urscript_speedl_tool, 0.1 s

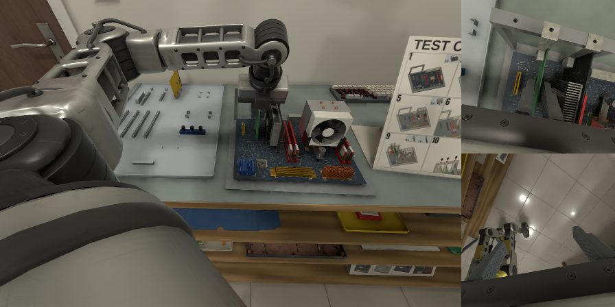R 515 101 -196, 0 100 0, 69 0 -72, 110. L 76 296 459, 2 93 37, 100 0 -5, 14. Base. Head 46 45. Camera 373, 0 70 71, 100 0 0

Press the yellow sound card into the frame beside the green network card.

speedl(in_tool([0.000, 0.000, 0.000, 0.00, 0.00, 0.00]), a=5) # right
rq_move(0) # right
speedl(in_tool([0.022, 0.000, -0.052, 0.00, 0.00, 0.00]), a=5) # left
rq_move(223) # left
set_base([0.000, 0.000, 0.00])
set_head([0.00, 0.00])
